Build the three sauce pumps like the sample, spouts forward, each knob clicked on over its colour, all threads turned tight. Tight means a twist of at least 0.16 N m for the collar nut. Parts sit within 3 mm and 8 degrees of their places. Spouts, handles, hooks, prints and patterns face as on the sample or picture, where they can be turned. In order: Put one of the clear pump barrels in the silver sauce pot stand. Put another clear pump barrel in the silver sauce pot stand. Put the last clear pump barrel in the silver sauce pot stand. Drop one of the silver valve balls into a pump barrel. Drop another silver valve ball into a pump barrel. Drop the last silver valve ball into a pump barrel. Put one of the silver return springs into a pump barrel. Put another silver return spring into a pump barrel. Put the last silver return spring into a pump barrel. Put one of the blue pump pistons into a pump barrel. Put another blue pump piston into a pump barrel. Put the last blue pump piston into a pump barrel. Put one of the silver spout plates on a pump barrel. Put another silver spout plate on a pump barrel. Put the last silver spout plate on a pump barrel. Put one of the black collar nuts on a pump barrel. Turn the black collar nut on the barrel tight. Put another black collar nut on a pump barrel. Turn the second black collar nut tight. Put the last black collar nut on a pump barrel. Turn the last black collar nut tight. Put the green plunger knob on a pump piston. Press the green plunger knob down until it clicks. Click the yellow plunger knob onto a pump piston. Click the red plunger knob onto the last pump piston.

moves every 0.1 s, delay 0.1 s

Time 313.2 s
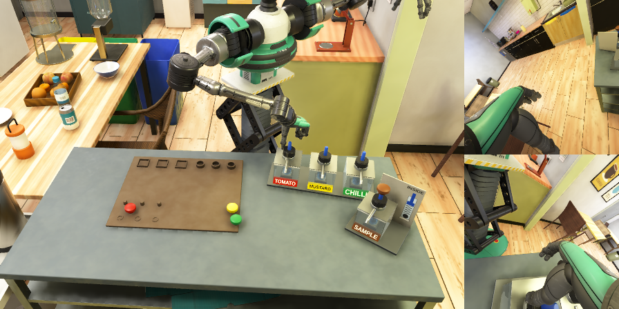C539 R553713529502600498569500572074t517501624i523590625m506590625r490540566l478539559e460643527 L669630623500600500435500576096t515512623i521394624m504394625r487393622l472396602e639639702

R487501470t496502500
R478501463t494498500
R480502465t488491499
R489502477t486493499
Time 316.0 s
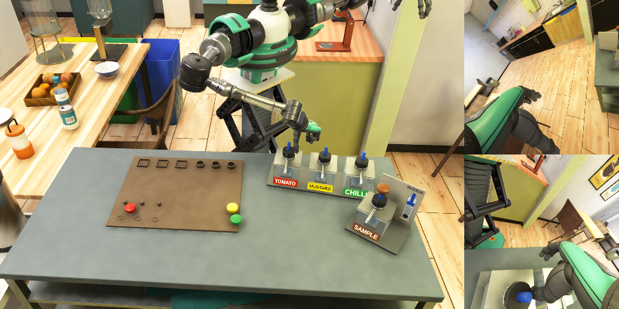C539 R560712520502600499569500572065t511511624i523590625m506590625r490540566l478539559e467642523 L670630624500600500435500576096t515512623i521394624m504394625r487393622l472396602e639639702

R474501505t504491500
R480499515t505495500
R489499521t506498501
R501500523t504502501
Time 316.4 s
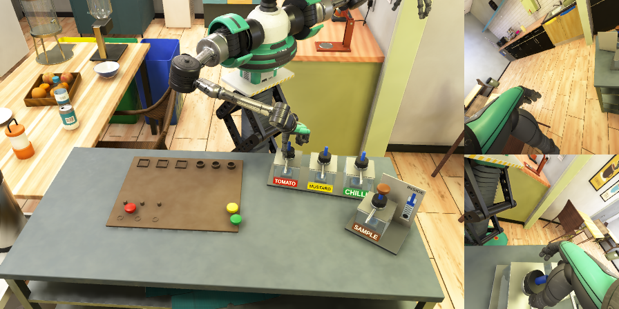C539 R550712520502600499569499572076t512499624i523590625m506590625r490540566l478539559e459644527 L669630623500600500435500576096t515512623i521394624m504394625r487393622l472396602e639639702

R507501518t502504501
R504501498t500505500
R496500477t499506500e503497498
R492500469
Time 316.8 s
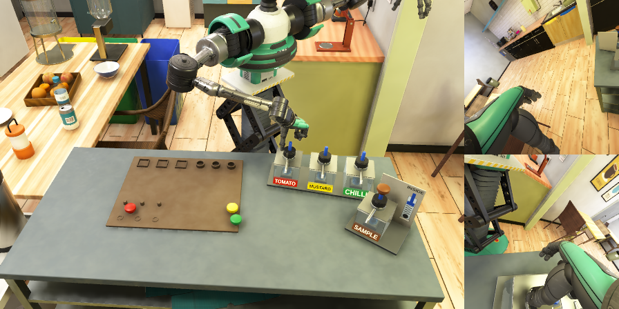C539 R551713526502600498569500572075t516500624i523590625m506590625r490540566l478539559e458644528 L669630623500600500435500576096t515512623i521394624m504394625r487393622l472396602e639639702

R493500473t497503500
R496501484t499501500
R498500493t500499500
hold
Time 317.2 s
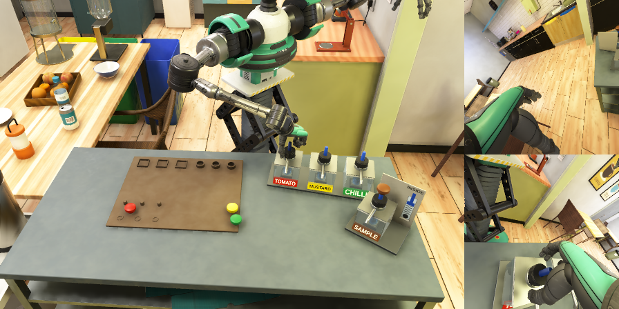C539 R548713515502600499569499572070t515505624i523590625m506590625r490540566l478539559e459644527 L669630623500600500435500576096t515512623i521394624m504394625r487393622l472396602e639639702

hold
R500500500
hold
hold
hold
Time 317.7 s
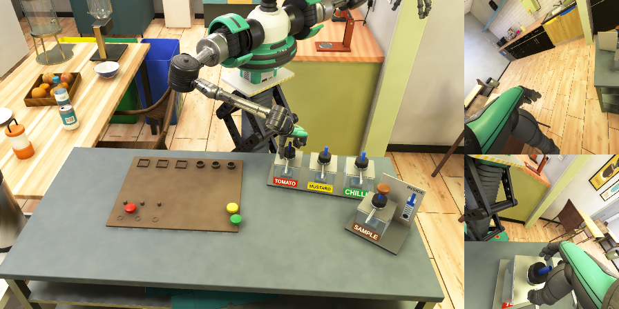C539 R548713515502600499569499572071t515504624i523590625m506590625r490540566l478539559e459644527 L669630623500600500435500576096t515512623i521394624m504394625r487393622l472396602e639639702

R500499500t500503500i500496500m500497500
R500498500t500505500i500494500m500495500
Rt500505500i500494500
R500500500t500505500i500494500m500495500
Rt500505500i500494500m500495500
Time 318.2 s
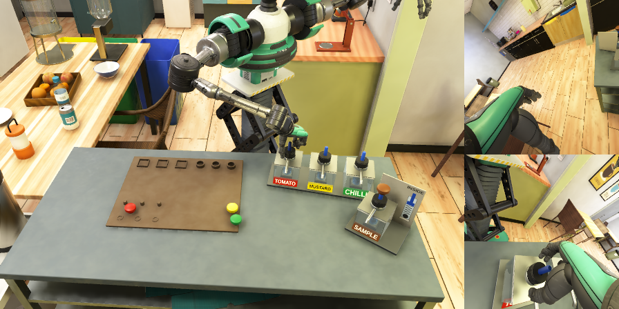C539 R548712515502600499569500572062t515508624i523584625m506585626r490540566l478539559e459643527 L669630623500600500435500576096t515512623i521394624m504394625r487393622l472396602e639639702

Rt500505500i500495500m500495500
Rt500504500i500495500m500495500
Rt500504500i500495500m500495500
Rt500504500i500495500m500495500
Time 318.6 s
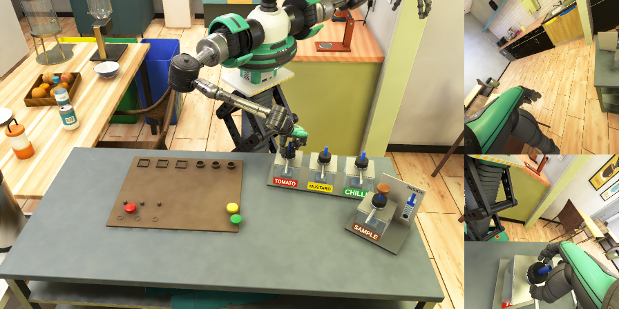C539 R548713515502600499569500572050t515514624i523578625m506579626r490540566l478539559e459643527 L669630623500600500435500576096t515512623i521394624m504394625r487393622l472396602e639639702

Rt500504500i500496500m500495500
Rt500504500i500496500m500495500
R500500500500503500500t500504500i500496500m500495500
R500500500501515500500t500504500i500496500m501495500
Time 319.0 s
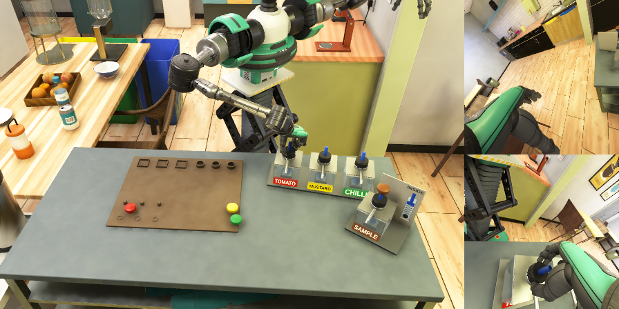C539 R548713515502600499569500572040t515518624i523573625m506573626r490540566l478539559e459643527 L669630623500600500435500576096t515512623i521394624m504394625r487393622l472396602e639639702

R500500500501529500500t500499500i500501500m501497500
R499500500501537500500t501511498i500496499m500495498r500500499
R499500500500539500500t502523495i499490498m499490496r500500497l501500497
R499500500500540500500t503531491i499486496m499486494
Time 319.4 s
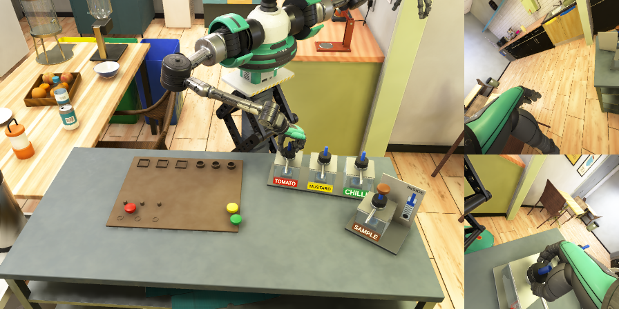C539 R548713515501600499592499539037t514519624i524571625m506571626r490540565l478539559e452645531 L669630623500600500435500576096t515512623i521394624m504394625r487393622l472396602e639639702

R499500501500540499500r500500497
R500500501501539499500t504529491i498484496m500484494r500500497l501500498
R500500501501539500500l500500498
R500499501501539500500r500500497l500500498
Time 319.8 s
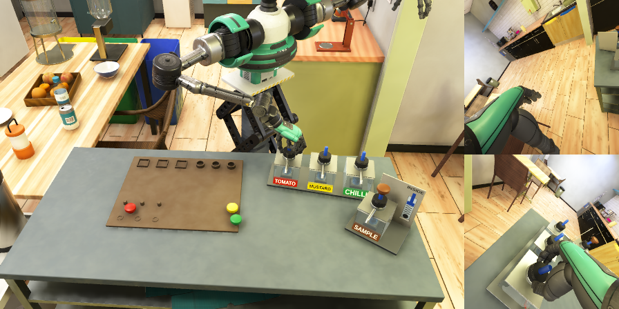C539 R548713515501600499599498485035t514521624i524571625m507571625r491540561l479539556e444647537 L669630623500600500435500576096t515512623i521394624m504394625r487393622l472396602e639639702

R500500501501540500500r499500497l500500498
R500500500501540500500
R500499500500540500500t508529491r500501498l500501498e515495486
R499499500500540501500
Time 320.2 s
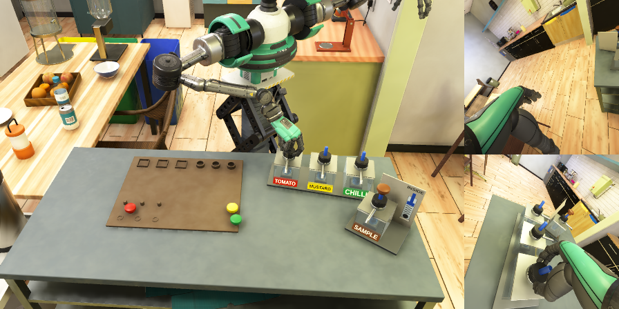C539 R548713515502600500577498436034t510521624i524570625m507571625r490540558l479540553e444648537 L669630623500600500435500576096t515512623i521394624m504394625r487393622l472396602e639639702

R500500500500498500500t514530491i498487496m498483494
Rt516530492m497481494r499501499l500501499
Rt516530491i497489497
hold
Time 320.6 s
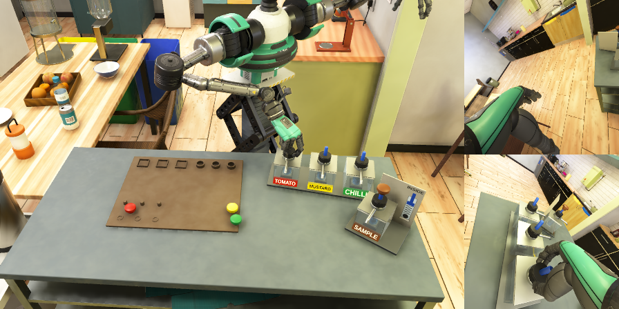C539 R549713515502600500574498433034t513521624i524569625m506571625r490541557l478541552e445647536 L669630623500600500435500576096t515512623i521394624m504394625r487393622l472396602e639639702

Rt510530491i498487497m499483494r500501499l500501499
Rt509527492i498488497m500485494
Rt505513498i499495499m500493498
R499501500t501500500i500501500m500500501r500499501l500499501
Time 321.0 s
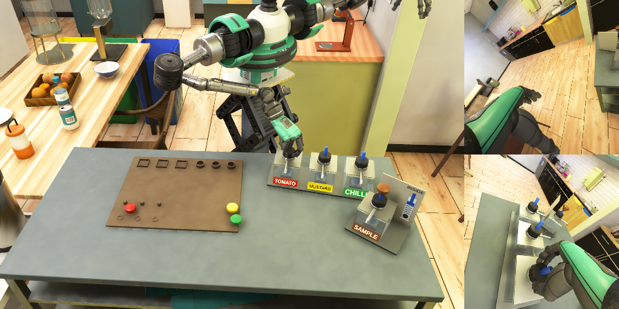C539 R549713515502600500574498433034t513521624i524569625m506571625r490542556l478542551e445647536 L669630623500600500435500576096t515512623i521394624m504394625r487393622l472396602e639639702

Rt500499500i500501500m499501500
Rt500499500i500502500m499501500
R500499500500501500500t500498500i500502500m500502500
Rt501497500i500504500m500504500
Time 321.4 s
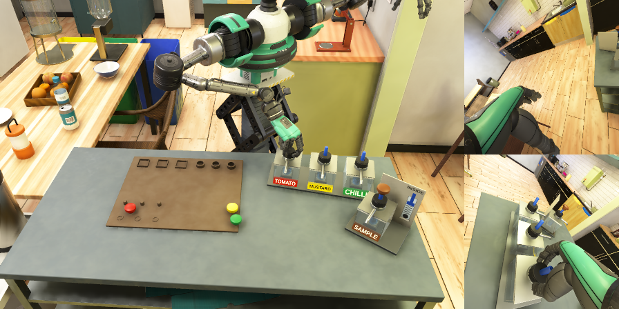C539 R548713515502600500574498432039t512519624i524571625m506573626r490541557l478541552e445647536 L669630623500600500435500576096t515512623i521394624m504394625r487393622l472396602e639639702

R500493499500502500500t502492500i500509500m500509499r500500502l501499502
R500486499500503500500t502491500i500512500m500510499r500499506l501498503
R497478496500507500500i500509500l501499506
R492475491500511500500r500500503
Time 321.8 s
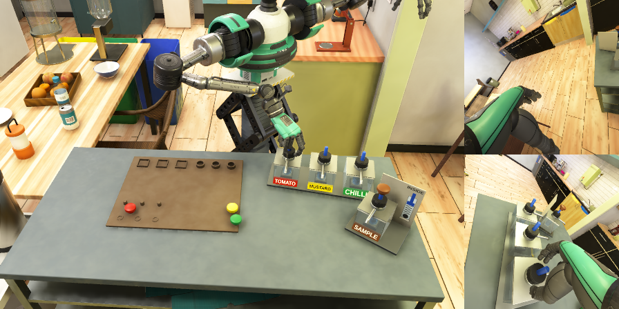C539 R548709515502600500571498430057t514511624i524582625m506583625r490540561l478539554e445647536 L669630623500600500435500576096t515512623i521394624m504394625r487393622l472396602e639639702

R483482480501517500500r500500502l500500503
R474494469501521501500r500500502l500500502
R468506462501525501500r500500502
R466513460500526501500r500500502
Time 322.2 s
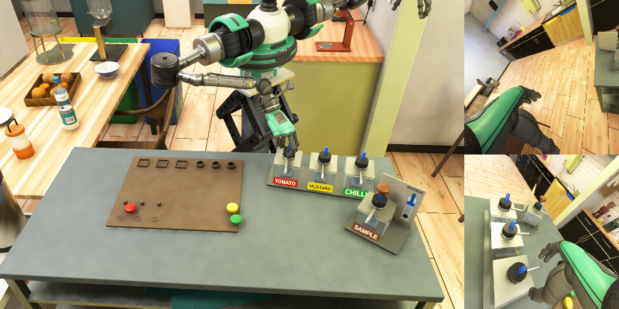C539 R540704505502600500552499414061t515509624i524584625m506585625r490540564l478539559e442647539 L669630624500600499435500576096t515512623i521394624m504394625r487393622l472396602e639639702

R466517460500526501500
R467520461500526501500
R468521462500526501500
R468522462500526501500
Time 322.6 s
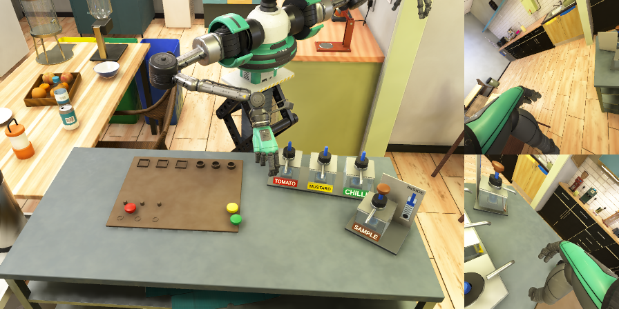C539 R527711489502600501517500401061t515508624i524584625m506585625r490540566l478539559e441648540 L669630623500600500435500576096t515512623i521394624m504394625r487393622l472396602e639639702

R468523462500526501500
R467523462500527502500
R467523462500527502500
R468522462499526501500
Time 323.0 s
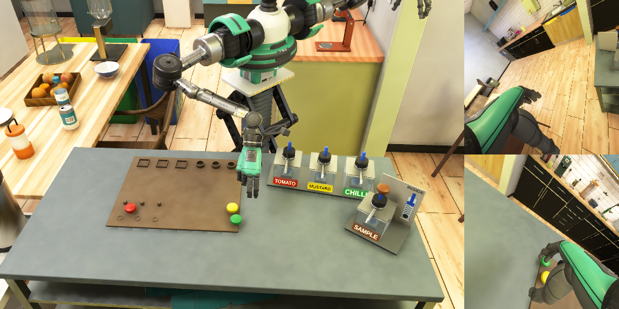C539 R514720474500600501479501402061t515508624i524584625m506585625r490540566l478539559e444648537 L669630623500600500435500576096t515512623i521394624m504394625r487393622l472396602e639639702

R470521464499522501500e517498486
R473520468499517501500
R481516476499511501500
R488514488
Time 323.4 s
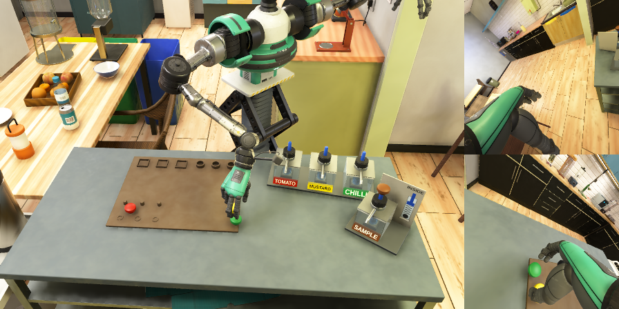C539 R502729460500600501452501412061t515508624i524584625m506585625r490540566l478539559e451648532 L669630623500600500435500576096t515512623i521394624m504394625r487393622l472396602e639639702

R496509496
R498505499
hold
hold
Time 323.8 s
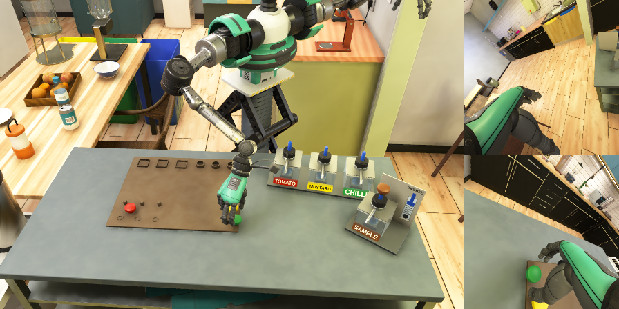C539 R500733458500600501451500413061t515508624i524584625m506585625r490540566l478539559e453648530 L669630623500600500435500576096t515512623i521394624m504394625r487393622l472396602e639639702

hold
R500504500t500505500i500496500m501496500
R500509500t500506500i500495500m501495500
R500512500i500495500m500495500
R500512500t500504500i500495500m500495500
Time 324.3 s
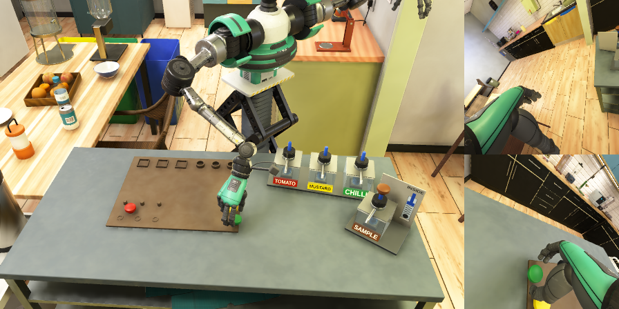C539 R500735457500600500451500413053t515513624i524580625m507581625r490540566l478539559e454649530 L669630623500600500435500576096t515512623i521394624m504394625r487393622l472396602e639639702

R499509500t500504500i500495500m500495500
R499506500t500504500i500495500m500495500
Rt500504500i500495500m500495500
Rt500504500i500495500m500495500
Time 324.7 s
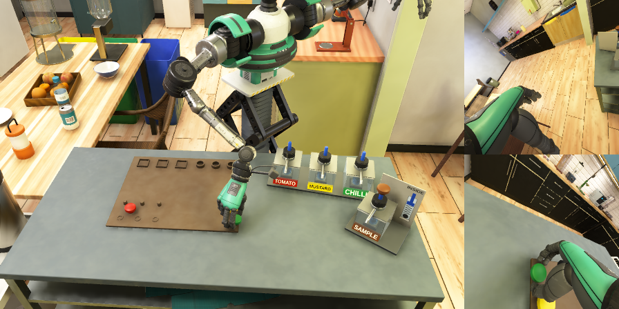C539 R500738457499600500451500413043t515517624i524575625m506575625r490540566l478539559e455650529 L669630623500600500435500576096t515512623i521394624m504394625r487393622l472396602e639639702

Rt500504500i500495500m500495500
Rt500504500i500495500m500495500
Rt500504500i500495500m500495500
Rt500499500i499500500m500495500
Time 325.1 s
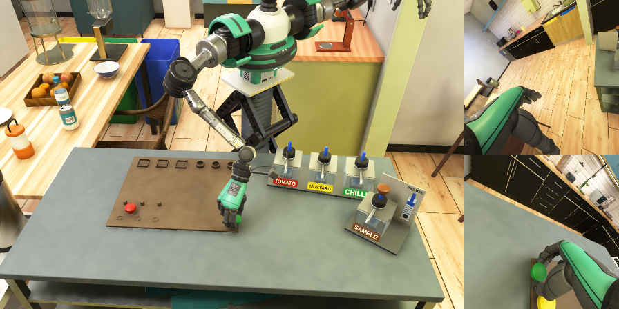C539 R500739457499600500451500413034t515521624i524569626m506569625r490540566l478539559e455650529 L669630623500600500435500576096t515512623i521394624m504394625r487393622l472396602e639639702

Rt501509499i499496499m500497499
Rt503527492i498488496m499490495r500501498l501500498
R500499500t503535488i498484495m499487494r500500497
R501493500t503532489i498484495m499486494l501500497
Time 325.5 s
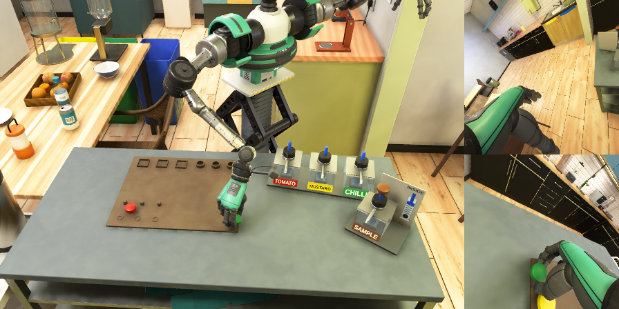C539 R500738457500600500451500413030t515523624i524568625m506567625r490540565l479539558e455650529 L669630623500600500435500576096t515512623i521394624m504394625r487393622l472396602e639639702

R502485501500499500500t503532489i498482495m500484494r500500497
R509473504500497500500t503533489i498481495r500500497l501500498
R518464507500496499500t503534488i498481494r500500497l500500498
R532462511500494500500t503535487i497481494m500483493r500500497l500500498
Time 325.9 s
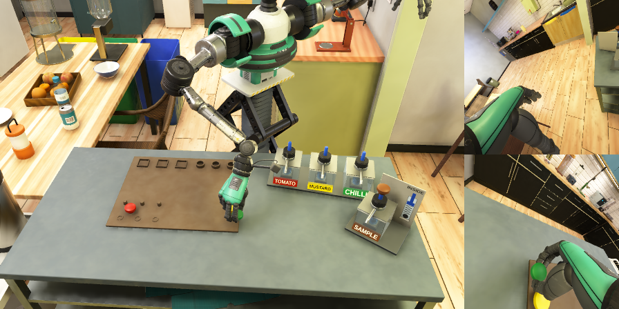C539 R502731458500600500453500412029t515523624i524568626m506567625r490540561l479540556e453649530 L669630623500600500435500576096t515512623i521394624m504394625r487393622l472396602e639639702

R541466515500492500500t504539484i496479493m499481492l500500498e507491495
R548471518500491500500t506543481i496477492m499479491r500501497l500501498e513490492
R551475519500491500500t506544480i497476491m499479490l500501498e519490489
R553479520501491500500
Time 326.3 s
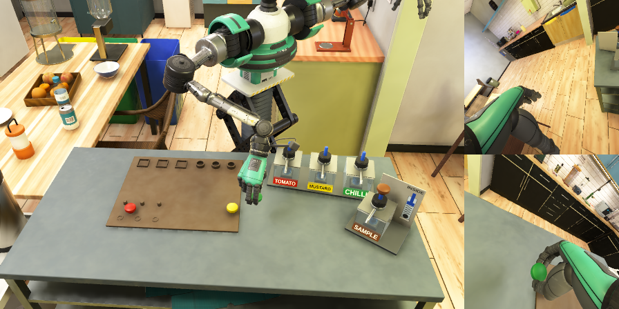C539 R519718465500600500463500407029t514524624i524568626m506567625r490540558l479540553e455645529 L669630623500600500435500576096t515512623i521394624m504394625r487393622l472396602e639639702

R553481520501491500500r499501499l500501499
R553483520501491500500
R553485520500491500500
R554486521500492500500r500502499l500501499e536491489
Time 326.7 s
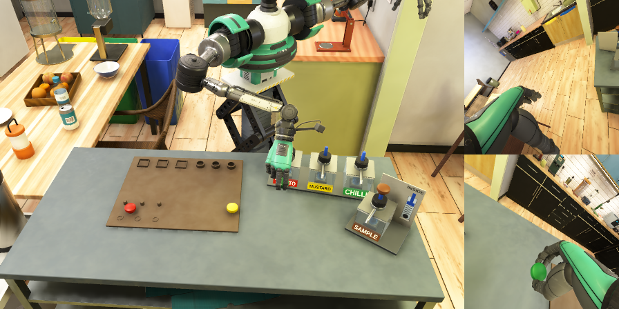C539 R540710473499600501475500403029t514524624i526567625m507567625r490541557l478541552e466642524 L669630623500600500435500576096t515512623i521394624m504394625r487393622l472396602e639639702

R554487521500492500500e537489491
R555487520500491500500e541490492
R554488521500491500500e541494495
R554488521500491500500e542496497
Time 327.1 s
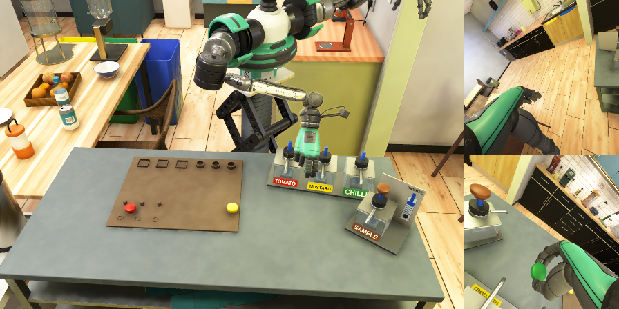C539 R563705482499600500487500401029t514524624i526567625m507567625r490543556l478542551e481638520 L669630623500600500435500576096t515512623i521394624m504394625r487393622l472396602e639639702

R555486520500491499500e540492500
R554488521500491499500t507543480
R554488521500491499500
R554489521500491500500
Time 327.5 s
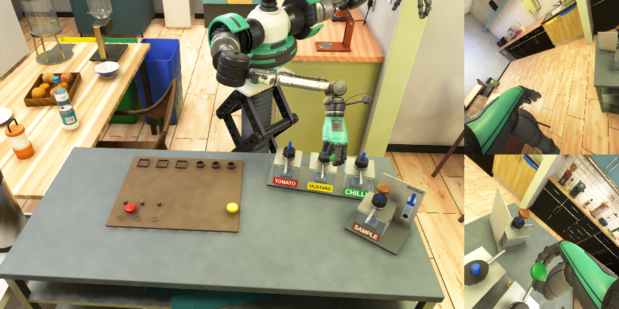C539 R585700490499600500499500400029t514524624i526567625m507567625r490543556l478542551e498636520 L669630623500600500435500576096t515512623i521394624m504394625r487393622l472396602e639639702

R552489520500492500500e544496510
R545490517500495500500
R535493513500497499500
R522498508
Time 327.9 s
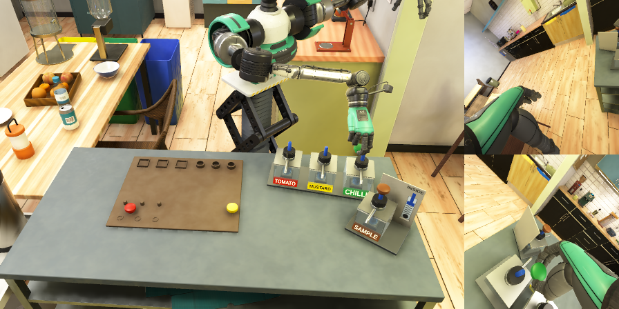C539 R603697497498600501508501400029t515524624i526567625m507567625r490543556l478542551e516635524 L669630623500600500435500576096t515512623i521394624m504394625r487393622l472396602e639639702

R510504505
R503504502t508543480i495475490
R501503500
hold
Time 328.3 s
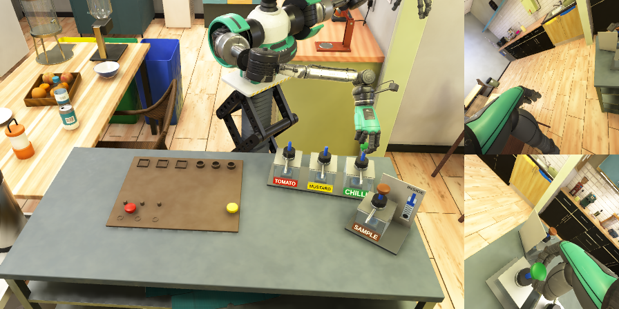C539 R609697500499600501509501400029t516524624i526567625m507567625r490543556l478542551e521636526 L669630623500600500435500576096t515512623i521394624m504394625r487393622l472396602e639639702

hold
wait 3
R499499500
R499499501
R499501501
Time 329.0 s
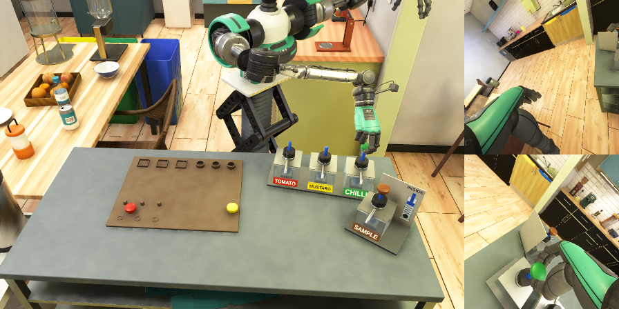C539 R609697500499600501509501400029t517524624i526567625m507567625r490543556l478542551e522637526 L669630623500600500435500576096t515512623i521394624m504394625r487393622l472396602e639639702

R499503501
R499506500
R500506500
R500506500
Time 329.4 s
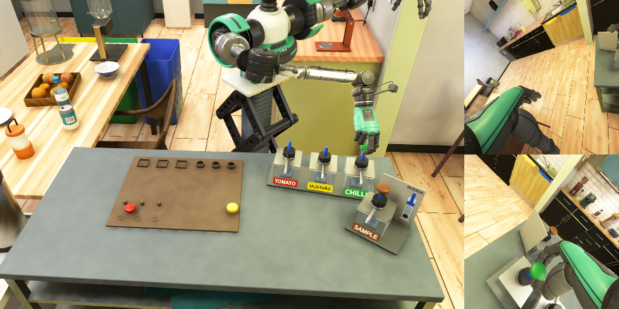C539 R609698500499600501509501400029t517524624i526567625m507567625r490543556l478542551e521637525 L669630623500600500435500576096t515512623i521394624m504394625r487393622l472396602e639639702

R500506500
R500506500
R500506500
R500506501
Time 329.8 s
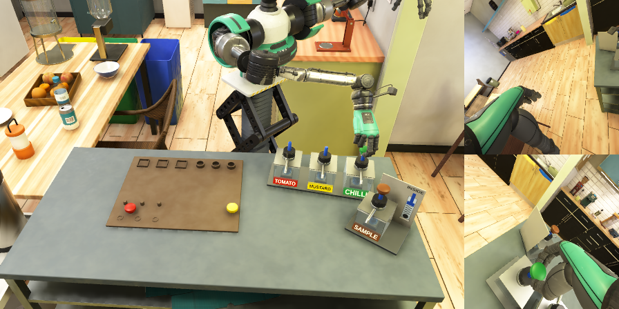C539 R609701500499600501509501400029t517524624i526567625m507567625r490543556l478542551e522638525 L669630623500600500435500576096t515512623i521394624m504394625r487393622l472396602e639639702

R499508501
R499510500t505544480m498480491
R500512500
R500514500
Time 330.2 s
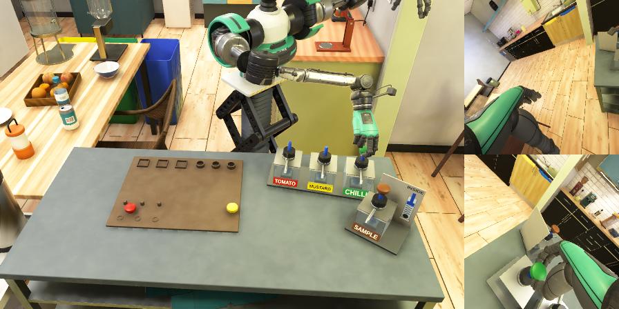C539 R609701500500600500509500400028t517523624i526567625m506566625r490543556l478542551e522639525 L669630624500600499435501576096t515512623i521394624m504394625r487393622l472396602e639639702

R499516500t504544480i495477492
R501501498500500500500
R500501499501500501500
hold
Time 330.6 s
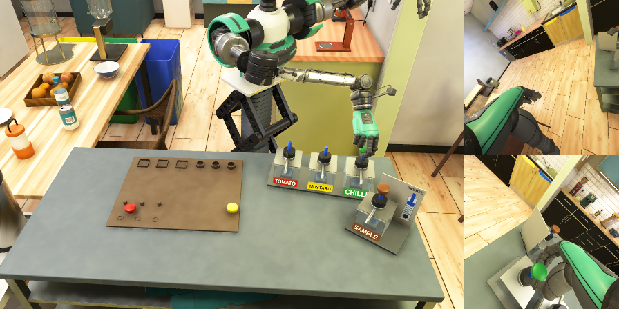C539 R609701500501600500509500400028t515524624i524568625m505567625r490543556l478542551e522639525 L669630624500600499435501576096t515512623i521394624m504394625r487393622l472396602e639639702

R499502500500500501500
R499502500
hold
Rt504540484i497478492m501481491
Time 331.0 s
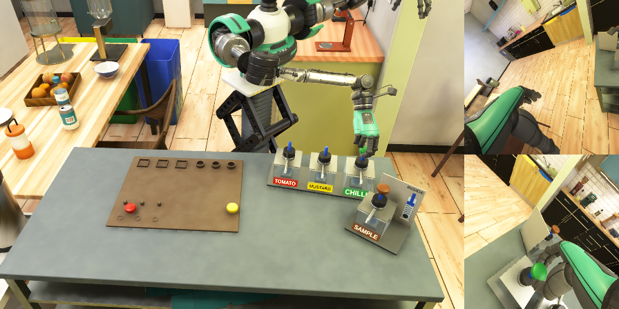C539 R609701500500600500509500400029t515524624i524568626m505567625r490543556l478542551e522639525 L669630624500600500435500576096t515512623i521394624m504394625r487393622l472396602e639639702

R499503500t502519495i499490497m501491497
R499503500500500501500t500499500i500501500m499500500
Rm499501500
Rt500499500i500502500m499502500
R499501500t500499500i500502500m500502500
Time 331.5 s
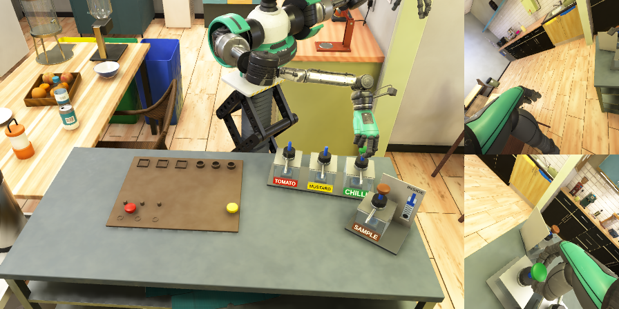C539 R609701500499600500509500400033t515521624i524570626m504568625r490543556l478542551e522639525 L669630624500600500435501576096t515512623i521394624m504394625r487393622l472396602e639639702

Rt500497500i500504500m500504500
R500494500t500492500i500508500m501508500r500498504l500498503
R500489500t500495500i500505500r500499504l501497505
R501485500t500498500m501503500r500498507l500499503
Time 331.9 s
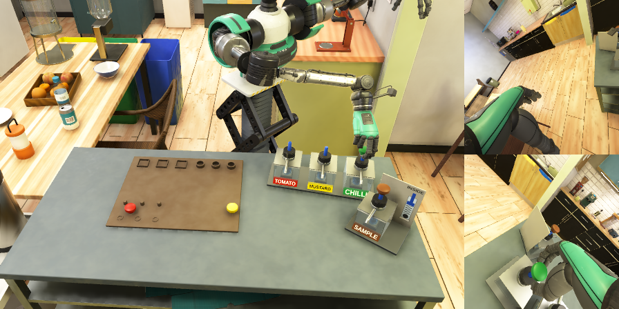C539 R609701500499600500509500400041t515518624i524574626m505573625r490543557l478542551e522639525 L669630623500600500435500576096t515512623i521394624m504394625r487393622l472396602e639639702

R501485501t500502500r500500504l501498503
R501490501m501500500r500500503l501498503
Rr500500502
R500499500r500500502l500500502
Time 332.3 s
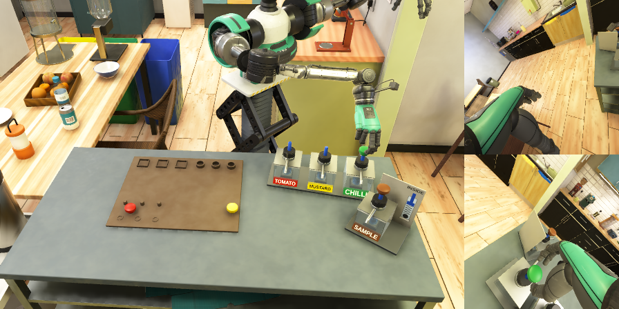C539 R609696500499600500509500400045t515517624i524577626m506576625r490541563l479538556e522637526 L669630623500600500435500576096t515512623i521394624m504394625r487393622l472396602e639639702

Rr500500502
Rt500501500i500498500m500499500r500499502l500501502
Rt500505500i500494500m500495500
R500501500
Rt500505500i500494500m500495500
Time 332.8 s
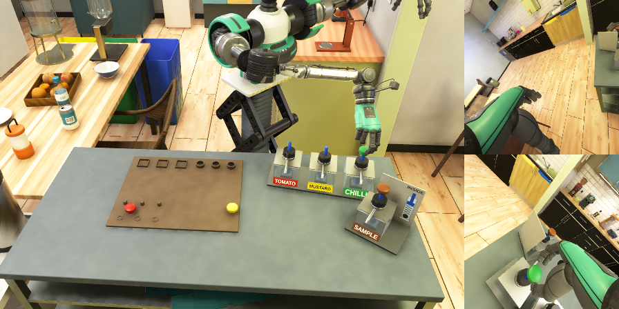C539 R609696500499600500509500400042t515518624i524575626m506575625r490540566l479539559e522637526 L669630623500600500435500576096t515512623i521394624m504394625r487393622l472396602e639639702

Rt500504500i500494500m500495500
Rt500504500i500494500m500495500
R499501500t500504500i500494500m500495500
Rt500505500i500494500m500495500
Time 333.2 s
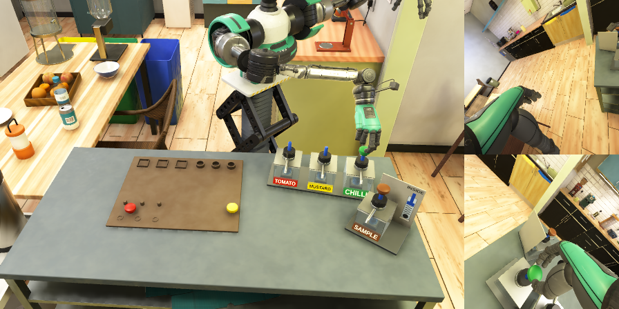C539 R609696500499600500509500400029t515524624i524567626m506568625r490540566l479539560e522637526 L669630623500600500435500576096t515512623i521394624m504394625r487393622l472396602e639639702

R500501500t500505500i500494500m500495500
Rt500505500i500494500m500495500
Rt500505500i500494500m500495500
Rt500505500i500494500m500495500
